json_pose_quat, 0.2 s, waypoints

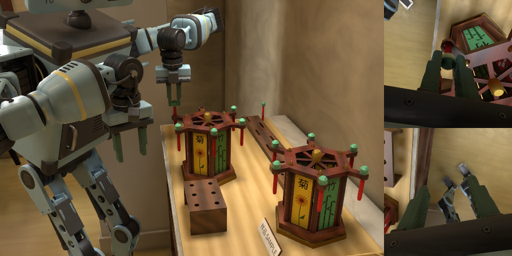R 411 -218 265, 0 0 -100, -48 -88 1, 52. L 318 145 266, -1 0 -100, 84 54 0, 18. Base. Camera 936 -855 683, -44 80 -40, 88 47 -3
{"right": {"position": [0.411, -0.218, 0.265], "rotation": [0.003, 0.969, -0.247, 0.000], "gripper": 0.052}, "left": {"position": [0.318, 0.145, 0.266], "rotation": [0.002, -0.479, -0.878, 0.002], "gripper": 0.018}, "base": [0.000, 0.000, 0.000]}

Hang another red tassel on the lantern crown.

{"left": {"position": [0.318, 0.146, 0.240], "rotation": [0.001, -0.481, -0.877, 0.001], "gripper": 0.014}}
